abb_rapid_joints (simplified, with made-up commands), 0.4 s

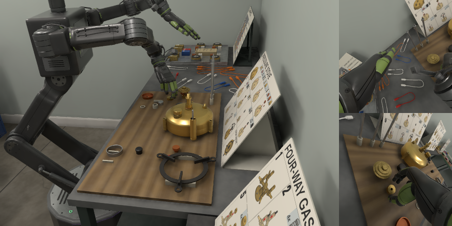R joints 95 0 -119 86 77 -93 150, 474 -29 39, 0 0 -100, 47 -88 0, 44, tips 15 17 125, 24 76 126, 7 77 125, -10 40 66, -21 39 59. L joints 95 43 -80 106 70 -80 52, 523 142 245, -4 0 -100, -98 20 4, 29, tips 55 -104 74, 26 -142 99, 4 -153 102, -18 -145 98, -40 -123 85. Torso joints 378. Base. Camera 492 -1297 601, -2 89 -46, 100 -1 -5
T_ROB_R: MoveAbsJ [94.9,-0.4,-119.2,85.8,77.2,-92.7,149.7], v10, fine, tool0;
T_ROB_R: g_MoveTo 44.3;
T_ROB_R: Set_thumb [15.0,17.4,124.6];
T_ROB_R: Set_index [24.1,76.5,125.5];
T_ROB_R: Set_middle [6.7,77.0,125.2];
T_ROB_R: Set_ring [-10.0,40.1,65.9];
T_ROB_R: Set_little [-21.4,38.9,59.5];
T_ROB_L: MoveAbsJ [95.3,43.2,-79.9,105.7,70.5,-80.0,51.5], v10, fine, tool0;
T_ROB_L: g_MoveTo 28.8;
T_ROB_L: Set_thumb [55.3,-103.8,74.3];
T_ROB_L: Set_index [26.2,-141.8,99.3];
T_ROB_L: Set_middle [4.1,-153.5,101.6];
T_ROB_L: Set_ring [-17.5,-144.8,97.6];
T_ROB_L: Set_little [-40.1,-122.6,84.7];
Set_torso [377.8];
Set_base [0.0,0.0,0.0];

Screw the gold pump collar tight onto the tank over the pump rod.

T_ROB_R: MoveAbsJ [91.9,0.0,-118.2,84.9,74.2,-93.5,149.6], v40, fine, tool0;
T_ROB_R: g_MoveTo 45.7;
T_ROB_R: Set_thumb [15.1,16.7,124.6];
T_ROB_R: Set_index [24.1,76.9,125.5];
T_ROB_R: Set_middle [6.7,77.6,125.1];
T_ROB_R: Set_ring [-10.0,40.0,65.9];
T_ROB_R: Set_little [-21.3,39.0,59.1];
T_ROB_L: g_MoveTo 29.1;
T_ROB_L: Set_thumb [55.0,-104.2,74.4];
T_ROB_L: Set_index [26.5,-143.8,96.3];
T_ROB_L: Set_middle [3.9,-153.2,101.7];
T_ROB_L: Set_ring [-17.6,-145.0,97.1];
T_ROB_L: Set_little [-40.1,-122.6,84.6];
Set_base [-0.1,-0.1,0.0];
